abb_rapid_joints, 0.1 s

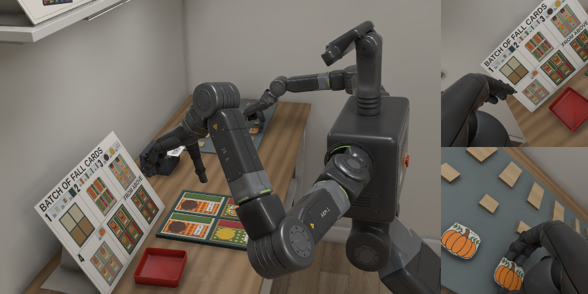R joints 82 74 -89 77 94 -40 -8, 542 -503 823, 1 0 -100, 99 16 1, 34, tips 14 18 124, 24 67 126, 6 67 125, -10 40 59, -21 41 54. L joints 120 84 -63 110 94 -104 26, 359 422 1168, 0 0 -100, -100 0 0, 96, tips 15 12 123, 21 -106 124, 4 -106 125, -13 -107 122, -28 -104 102. Torso joints 233. Base. Camera -127 1231 1725, 38 -80 -47, -91 -41 -3
T_ROB_R: MoveAbsJ [81.6,74.0,-88.6,77.4,94.0,-40.3,-8.4], vmax, fine, tool0;
T_ROB_R: g_MoveTo 34.0;
T_ROB_R: Set_thumb [14.5,17.9,124.4];
T_ROB_R: Set_index [24.0,66.7,125.6];
T_ROB_R: Set_middle [6.5,67.2,125.2];
T_ROB_R: Set_ring [-9.7,40.3,58.9];
T_ROB_R: Set_little [-21.4,40.5,53.6];
T_ROB_L: MoveAbsJ [119.8,83.8,-62.9,109.6,93.7,-104.1,25.9], vmax, fine, tool0;
T_ROB_L: g_MoveTo 96.0;
T_ROB_L: Set_thumb [15.1,12.0,123.1];
T_ROB_L: Set_index [21.1,-105.7,124.2];
T_ROB_L: Set_middle [4.0,-106.2,125.3];
T_ROB_L: Set_ring [-12.5,-106.9,121.6];
T_ROB_L: Set_little [-28.1,-104.4,102.2];
Set_torso [233.1];
Set_base [0.0,0.0,0.0];

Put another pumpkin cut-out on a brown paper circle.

T_ROB_R: MoveAbsJ [83.2,74.7,-87.8,79.3,92.5,-42.4,-6.5], vmax, fine, tool0;
T_ROB_R: g_MoveTo 19.0;
T_ROB_R: Set_thumb [16.5,32.9,122.4];
T_ROB_R: Set_index [23.0,61.2,124.4];
T_ROB_R: Set_middle [6.3,63.1,123.9];
T_ROB_R: Set_ring [-9.7,41.0,57.3];
T_ROB_R: Set_little [-21.2,41.0,52.5];
Set_base [0.0,-0.1,0.0];
